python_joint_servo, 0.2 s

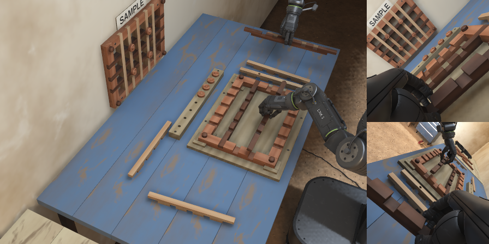R joints 78 55 -109 79 132 -53 -92, 487 -262 106, 0 0 -100, -7 100 0, 13, tips 13 25 104, 20 51 106, 5 51 105, -9 36 47, -18 35 43. L joints 8 43 -50 120 -12 -64 65, 434 165 63, 22 3 -97, -98 2 -22, 13, tips 13 -25 104, 20 -52 105, 6 -51 106, -9 -36 47, -18 -35 42. Torso joints 840. Base. Camera 235 1277 1102, 31 -64 -71, -89 -45 1
right.servo_j([1.359, 0.951, -1.901, 1.383, 2.300, -0.931, -1.612])
right.gripper.move(0.013)
right.move_thumb(0.013, 0.025, 0.104)
right.move_index(0.020, 0.051, 0.106)
right.move_middle(0.005, 0.051, 0.105)
right.move_ring(-0.009, 0.036, 0.047)
right.move_little(-0.018, 0.035, 0.043)
left.servo_j([0.134, 0.758, -0.872, 2.086, -0.216, -1.114, 1.141])
left.gripper.move(0.013)
left.move_thumb(0.013, -0.025, 0.104)
left.move_index(0.020, -0.052, 0.105)
left.move_middle(0.006, -0.051, 0.106)
left.move_ring(-0.009, -0.036, 0.047)
left.move_little(-0.018, -0.035, 0.042)
torso.move(0.840)
base.move(0.000, 0.000, 0.000)

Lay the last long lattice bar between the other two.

right.servo_j([1.360, 0.952, -1.901, 1.384, 2.299, -0.931, -1.611])
right.gripper.move(0.000)
right.move_thumb(0.014, 0.038, 0.100)
right.move_index(0.019, 0.044, 0.103)
right.move_middle(0.005, 0.045, 0.103)
left.servo_j([0.124, 0.756, -0.866, 2.077, -0.219, -1.096, 1.160])
left.gripper.move(0.000)
left.move_thumb(0.014, -0.038, 0.101)
left.move_index(0.019, -0.046, 0.104)
left.move_middle(0.005, -0.044, 0.103)
left.move_ring(-0.009, -0.036, 0.046)
